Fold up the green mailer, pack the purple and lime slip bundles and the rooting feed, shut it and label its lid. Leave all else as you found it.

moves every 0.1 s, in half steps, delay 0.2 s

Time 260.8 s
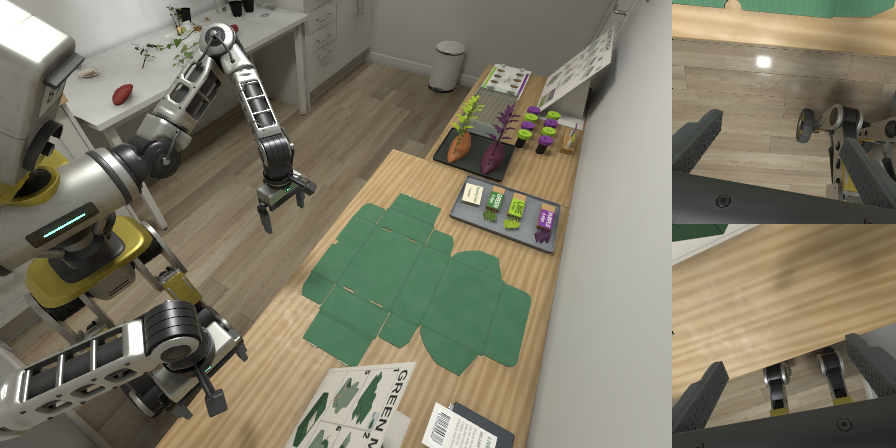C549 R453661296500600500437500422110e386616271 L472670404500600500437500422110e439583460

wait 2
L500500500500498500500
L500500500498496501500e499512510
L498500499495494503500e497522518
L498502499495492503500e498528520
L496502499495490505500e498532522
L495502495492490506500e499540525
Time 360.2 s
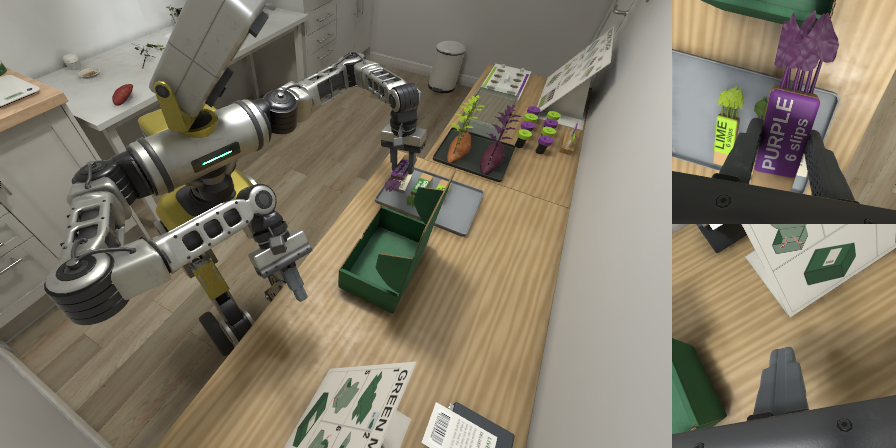C549 R488658337539576449420500440000e416609314 L549658441514599492414516549039e517618512

L450506413497500495500
L459512403497500497500
L461512402495500496500
L461512404495500495500
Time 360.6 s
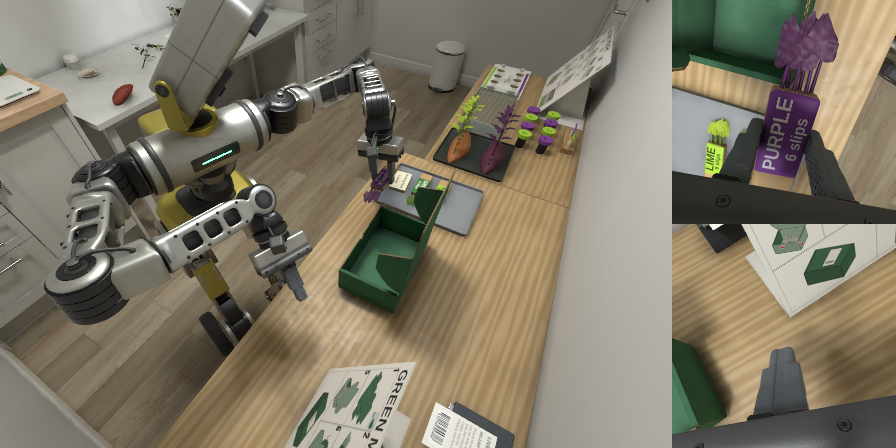C549 R488658337539577449420500440000e416609314 L536659424518598491415520548039e528621500

L461512404497500495500
L463512402497500495500
L477512406497500495500e527514389
L514514415e515508419
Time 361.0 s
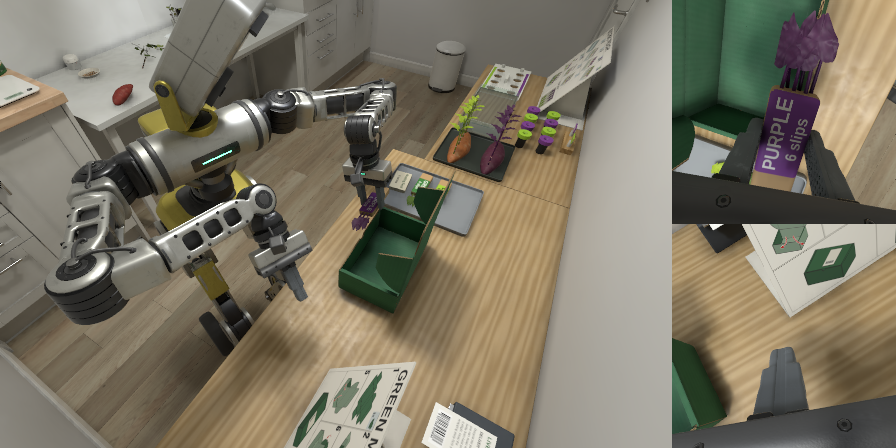C549 R488658337539577449420500440000e416609314 L528662403521597488415524547039e540626475

L552518427
L575522440
L578532452
L561558469
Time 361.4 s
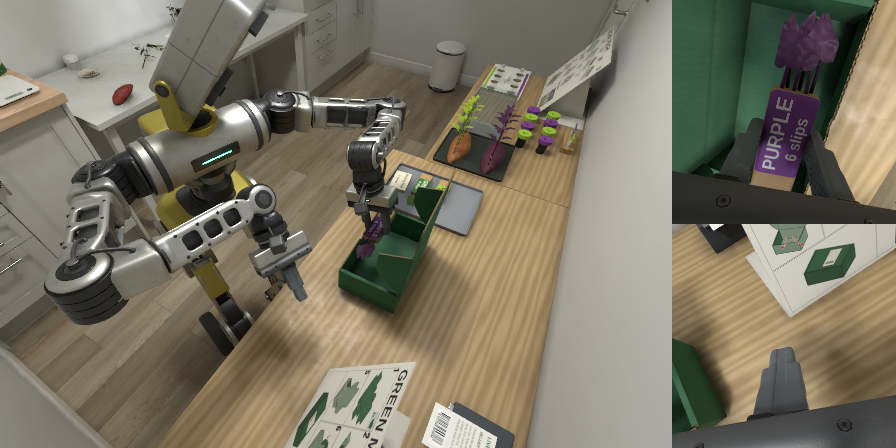C549 R488658337539576449420500440000e416609314 L537666386522597488415525547039e542628461

L536584483
L518596495
L509592498
L506570502
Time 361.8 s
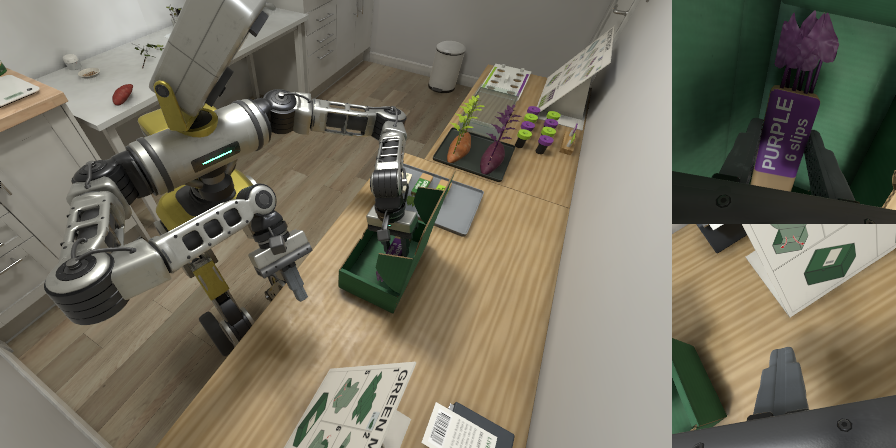C549 R488658337539577449420500440000e416609314 L545682381522597488415525547039e542635459

L502544501
L501520502
L501506502500500500511
hold
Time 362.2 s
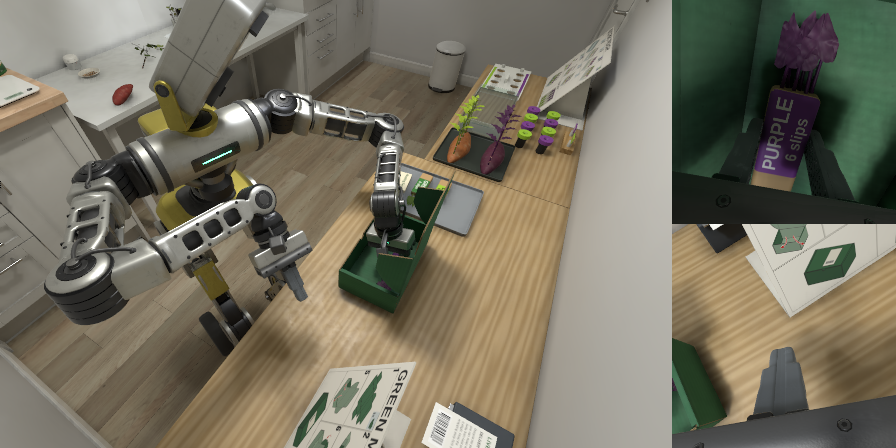C549 R488658337539577449420500440000e416609314 L546693381522597488416526547039e541639460

L500502500500500500500
L500502500
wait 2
L500456500e506476502
L498410501
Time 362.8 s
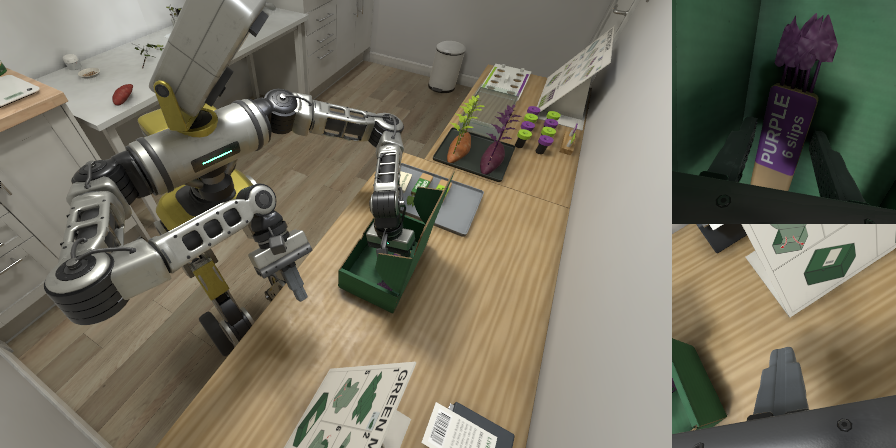C549 R488658337539577449420500440000e416609314 L546692381522597488416525547050e541639460

L490392506
L477402514
L451426528
L429452544
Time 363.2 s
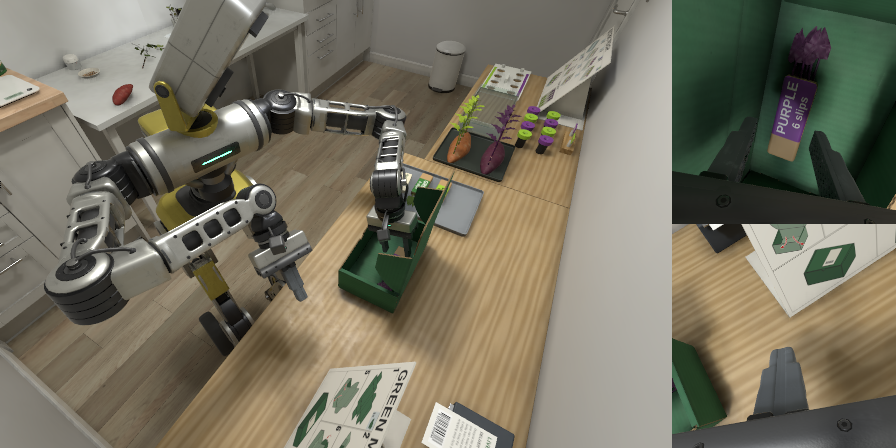C549 R488658337539577449420500440000e416609314 L542670384523597487416526547050e542631460

L434474564501500502500
L452490582503500505505
L490504593504500507500
L526512597504500507500
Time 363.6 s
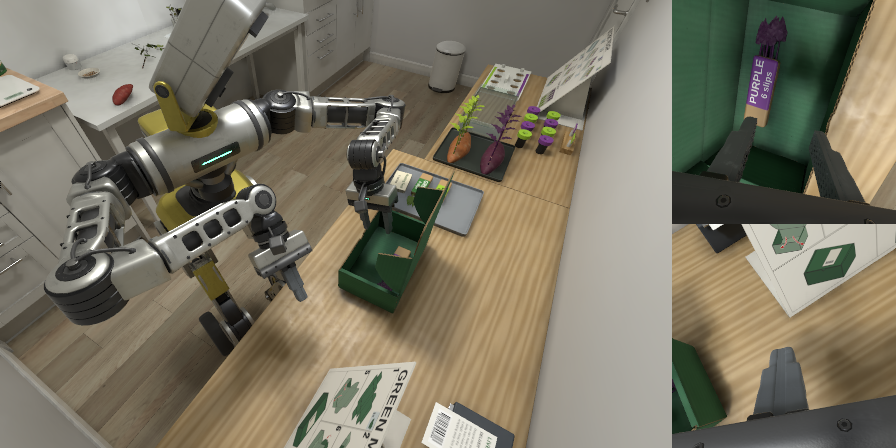C549 R488658337539577449420500440000e416609314 L530665396522597488416525547055e541628469

L543516597504500507500
L547516597504500507500
L548516595504500507500
L551516591504500507500
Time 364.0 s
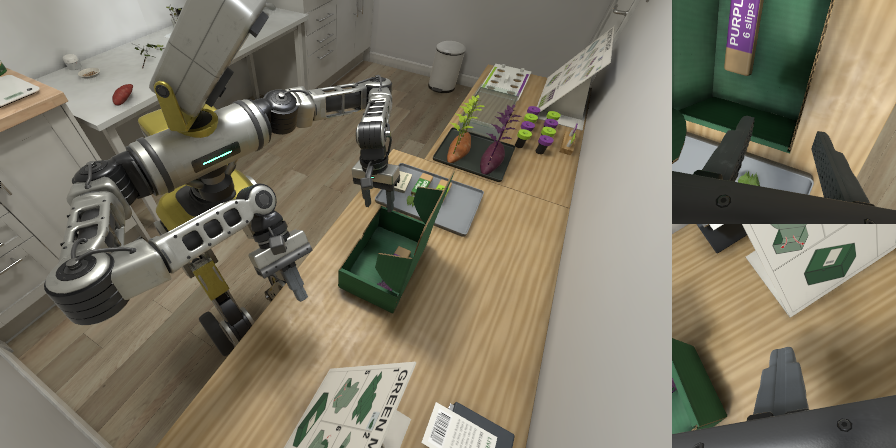C549 R488658337539577449420500440000e416609314 L538668418517598490414519548055e532624494

L561516584506500508500
L572516575506500508500
L583514559504500507500
L593514545504500507500
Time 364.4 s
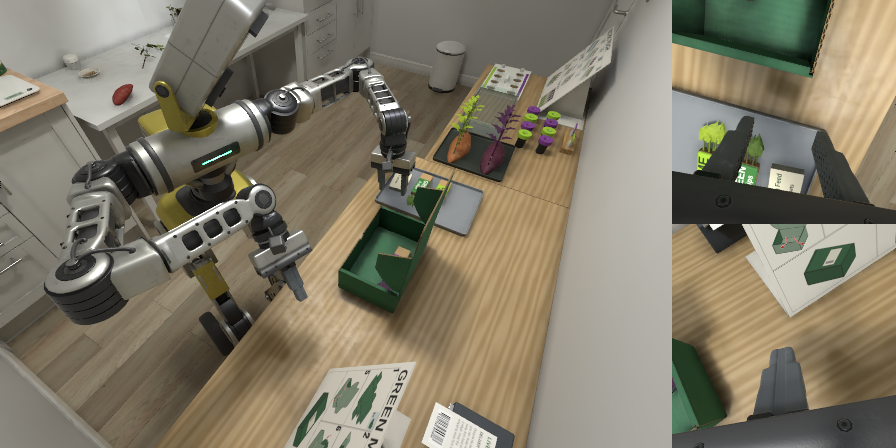C549 R488658337539577449420500440000e416609314 L554672438509599494413511549055e522619508

L597514538507500506500
L597514538507500506500
L597514538505500505500
L596516536505500505500
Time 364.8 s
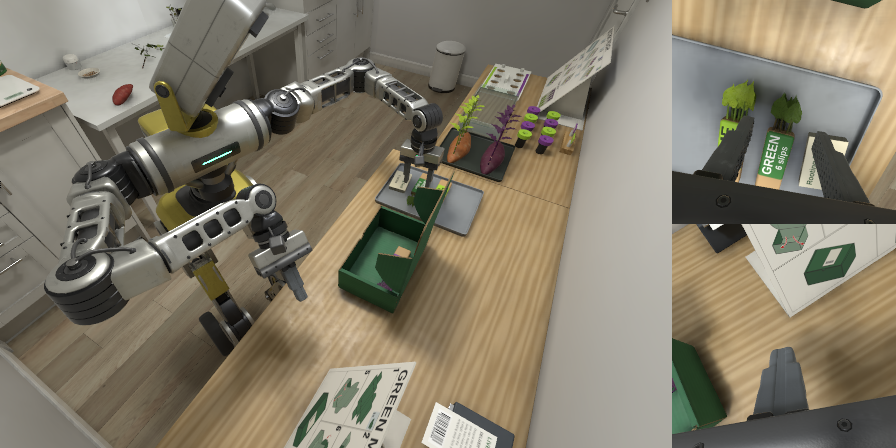C549 R488658337539577449420500440000e416609314 L572675446504600497413505549055e525621504

L582534527505500505500
L559550519
L533536509e514508481
Le506496493
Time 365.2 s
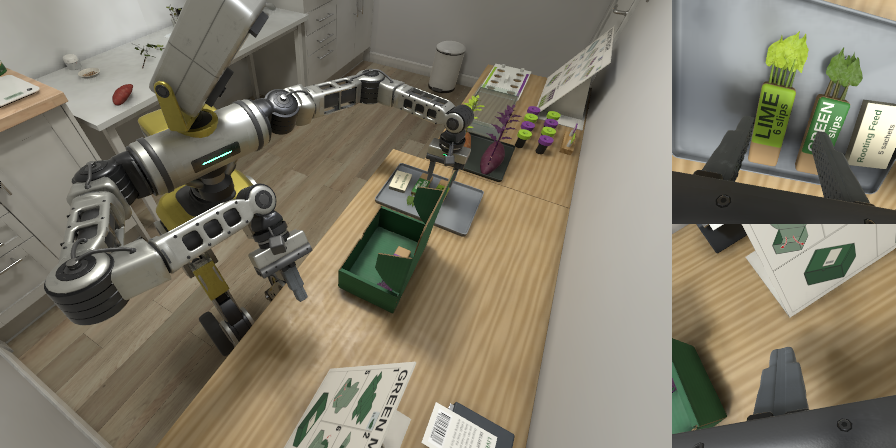C549 R488658337539577449420500440000e416609314 L590682453499600499413500549055e531626495

L501500496501502498500
L498500499
hold
hold
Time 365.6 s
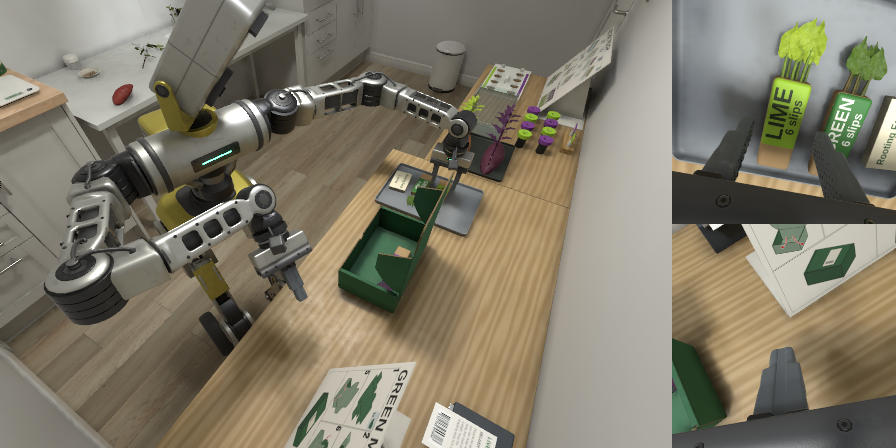C549 R488658337539577449420500440000e416609314 L591683453500600500413500550055e532625495

hold
L501522498500498500500
L502544499
L502552499
L501546498
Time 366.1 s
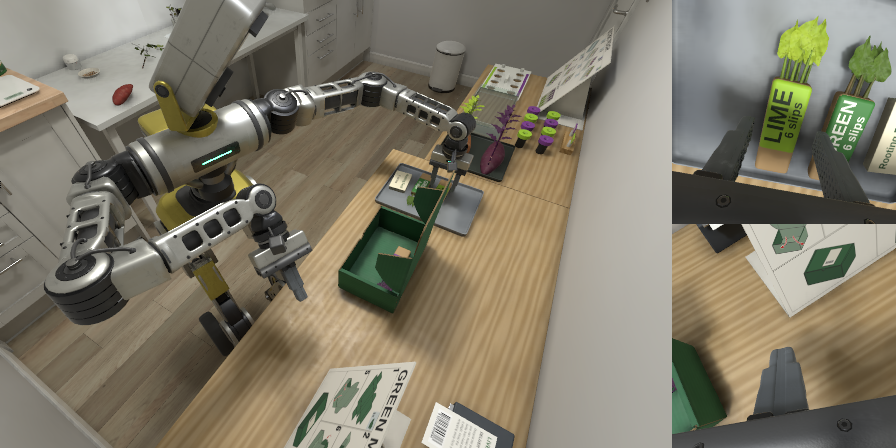C549 R488658337539577449420500440000e416609314 L591689453500600500413500549055e532626494

L501528498
hold
hold
L499500502500500500481
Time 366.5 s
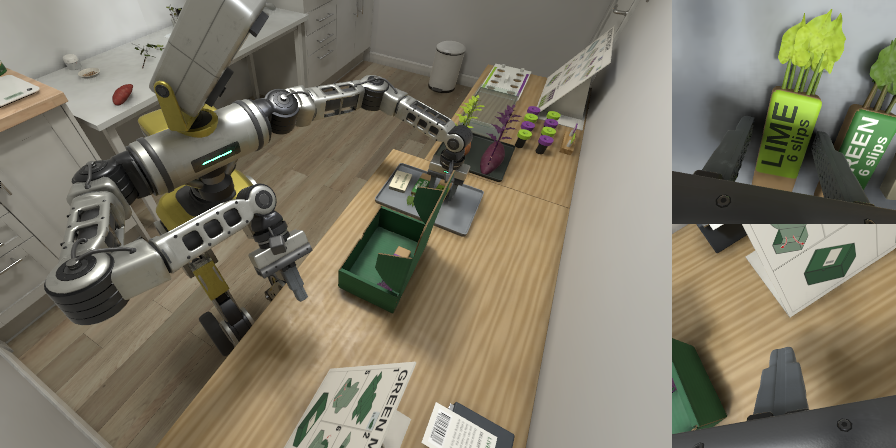C549 R488658337539577449420500440000e416609314 L591694453500600500413500549055e533627493

hold
hold
hold
L500494500
L500464500
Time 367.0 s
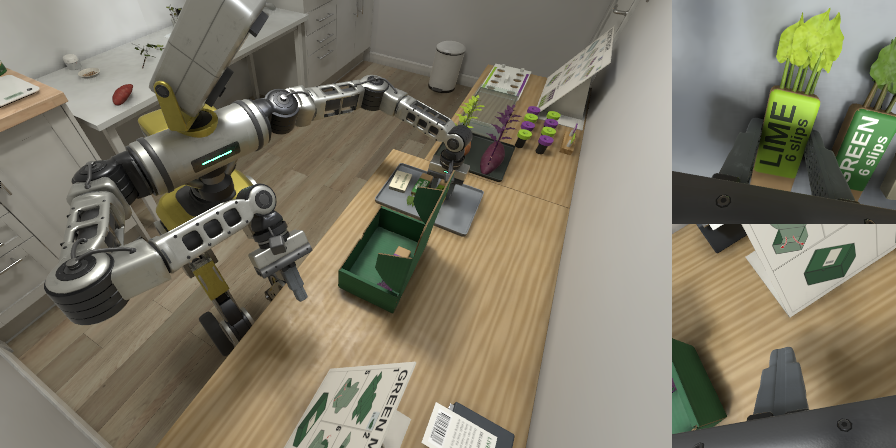C549 R488658337539577449420500440000e416609314 L591694453500600500413500549039e532627493

L501430498
L501416498
L500420500
L499452502
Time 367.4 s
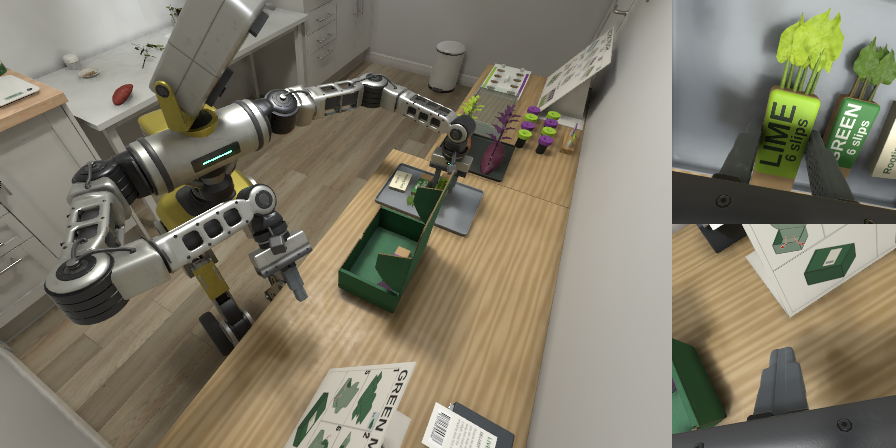C549 R488658337539577449420500440000e416609314 L591680453500600500413500549039e532625494

hold
L500500500
hold
L494496498
L463476498
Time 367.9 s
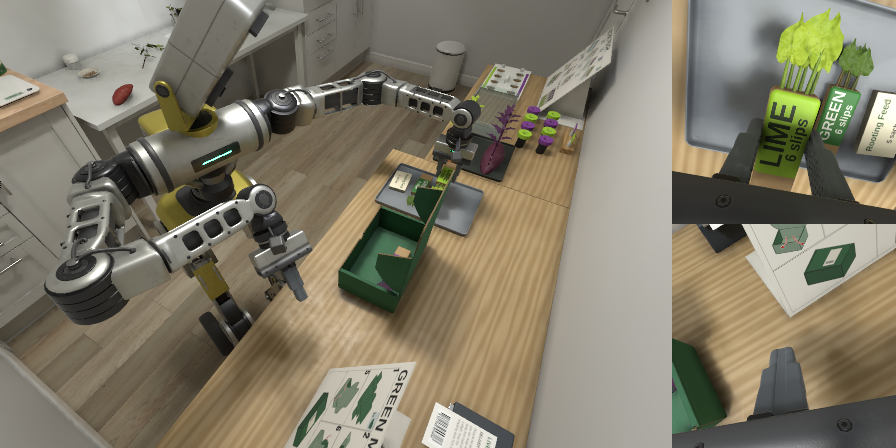C549 R488658337539577449420500440000e416609314 L591676453500600500413500549039e532624494

L428454496
L414442496
L412442494
L412446489
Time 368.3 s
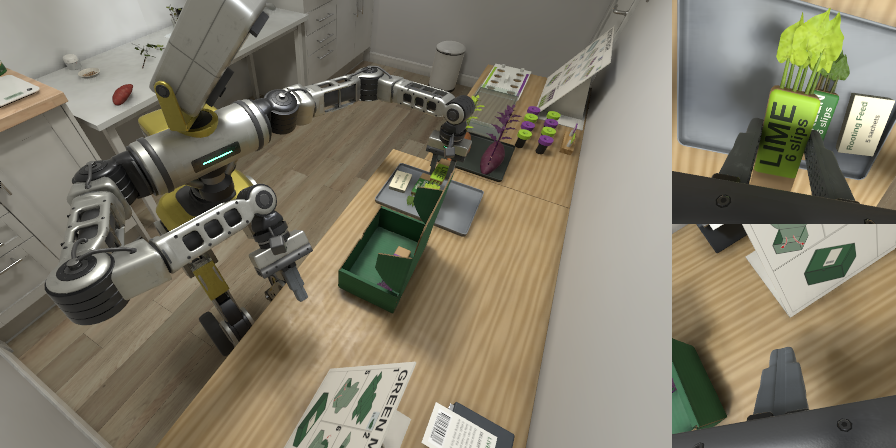C549 R488658337539577449420500440000e416609314 L581669452501600500413501549039e527621502

L410452481
L413468463
L416486445
L417496435
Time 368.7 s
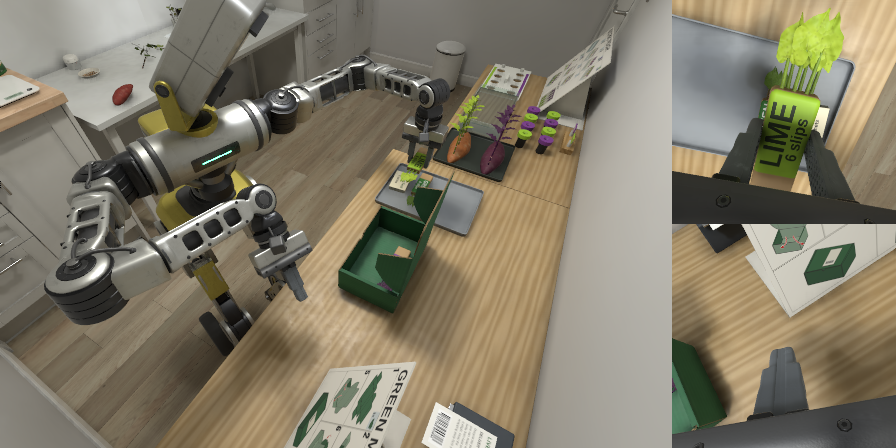C549 R488658337539577449420500440000e416609314 L561658449501600500413501549039e522619507

L420498431
L420498431
L420500429
L428504425e544512433
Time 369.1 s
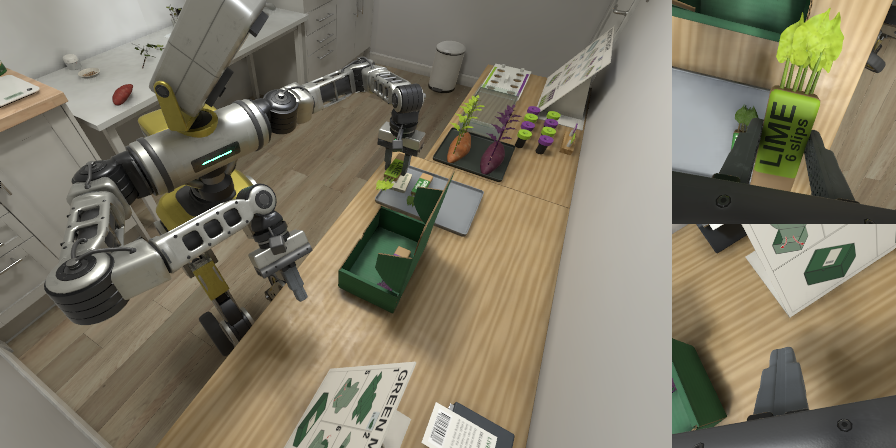C549 R488658337539577449420500440000e416609314 L541657433501600500413501549039e528621501

L436510419e546510419
L452516412e544514404
L471522404e538516396
L480526401
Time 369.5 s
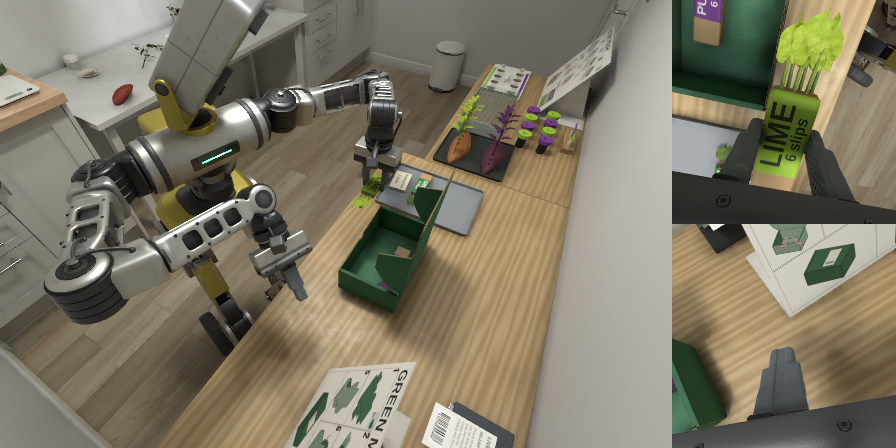C549 R488658337539576449420500440000e417609314 L528658417501600500413500549039e538624483

L488528403
L518534416
L546544434
L544570461
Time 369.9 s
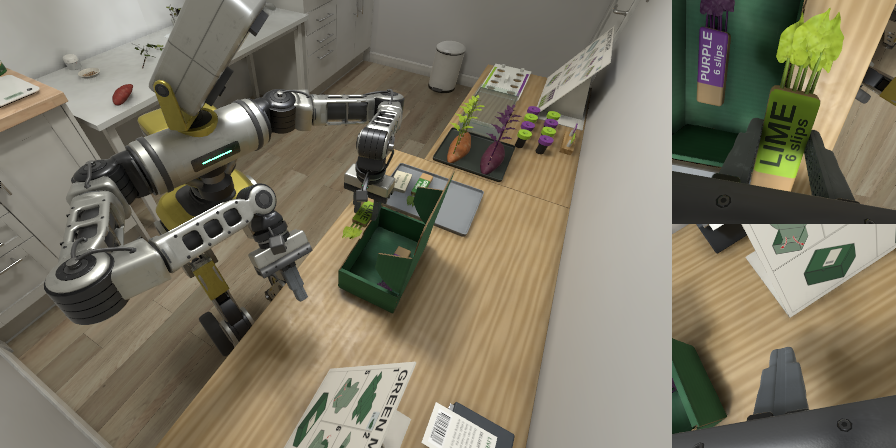C549 R488658337539576449420500440000e416609314 L525664396500600500413500549039e542628462

L528590483
L514596496
L509590498
L504572501
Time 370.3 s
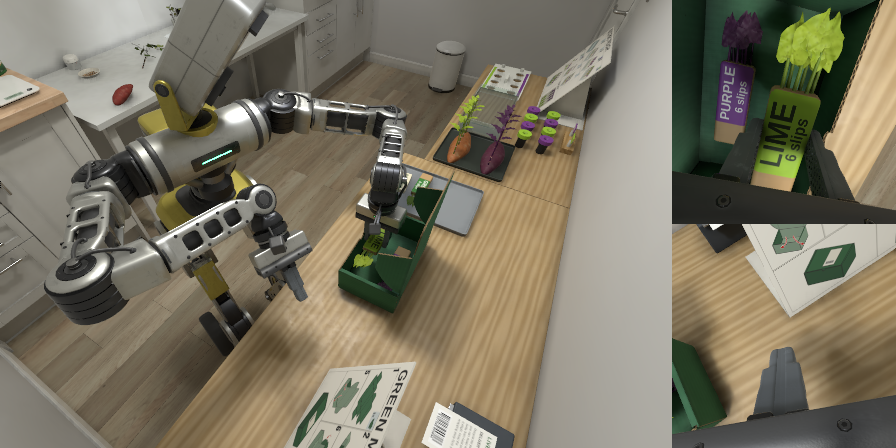C549 R488658337539577449420500440000e416609314 L533683388500600500413500549039e541635459

L502550501
L502526501
L502506501500500500510
hold
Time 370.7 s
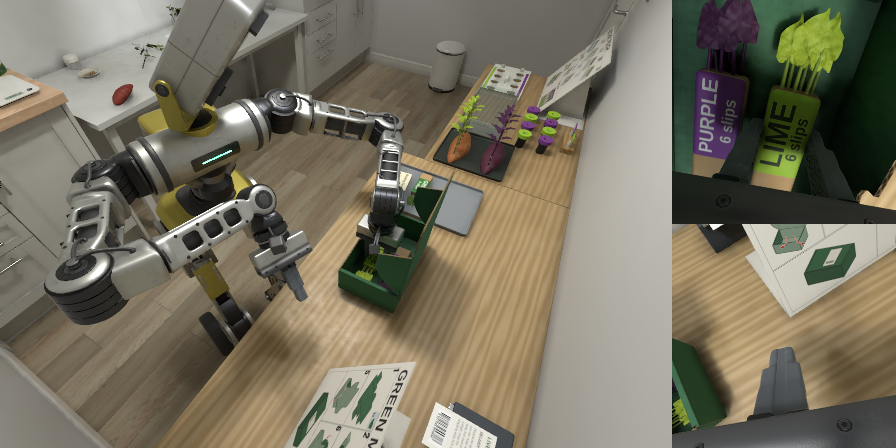C549 R488658337539577449420500440000e416609314 L534694388500600500413500549039e540639460

hold
L500500500
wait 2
L500454500
L498408499e509460496
